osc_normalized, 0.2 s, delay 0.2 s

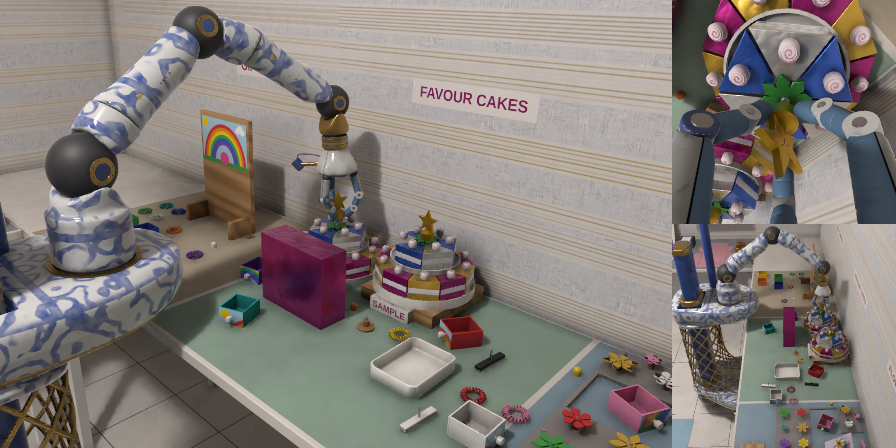R 607 -72 924, 1 -10 -99, 99 11 0, 21, tips 0 -20 146, 16 9 146, -16 9 145. Base. Camera -321 -969 1391, 67 65 -36, 70 -71 2

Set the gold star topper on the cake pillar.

[-0.002, 0.003, -0.008, 0.056, 0.055, 0.000, 0.91, 0.000, 0.000, 0.000, 0.000, 0.000, 0.000, 0.000, 0.000, 0.000, 0.000, 0.000, 0.000]
